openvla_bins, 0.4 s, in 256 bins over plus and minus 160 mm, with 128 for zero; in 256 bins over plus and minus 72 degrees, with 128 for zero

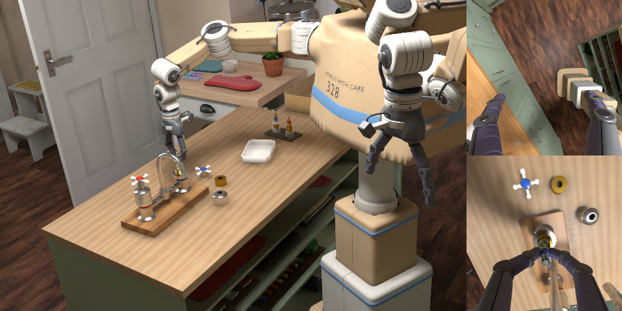R -186 7 1931, 10 89 45, 66 28 -70, 9, tips 0 -12 146, 0 13 146. L 294 48 1015, 8 89 44, -49 -35 80, 126, tips 0 75 146, 0 -74 147. Base. Camera 1015, -10 -89 -45

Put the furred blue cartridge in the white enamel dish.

127 107 117 128 128 128 0 128 128 128 128 128 128 129 128 128 128 128 128 255 128 128 128 128 128 128 128 128 128
